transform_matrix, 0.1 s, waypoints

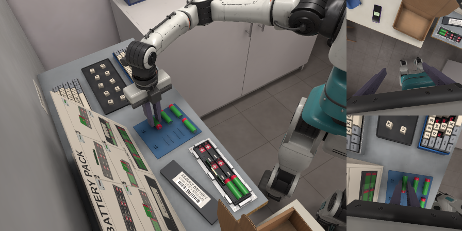R 353 -557 28, 0 0 -100, -92 40 0, 15. L 291 92 325, 0 0 -100, 0 -100 0, 128. Base. Camera 766 -168 719, -51 -39 -77, -52 85 -8
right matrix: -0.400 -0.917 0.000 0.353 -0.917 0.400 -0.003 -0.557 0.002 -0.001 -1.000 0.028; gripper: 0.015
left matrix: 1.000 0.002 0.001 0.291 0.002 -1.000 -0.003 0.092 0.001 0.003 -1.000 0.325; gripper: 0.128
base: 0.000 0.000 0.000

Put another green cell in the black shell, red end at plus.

right matrix: -0.041 -0.999 0.023 0.360 -0.999 0.040 -0.018 -0.530 0.017 -0.023 -1.000 0.058; gripper: 0.011
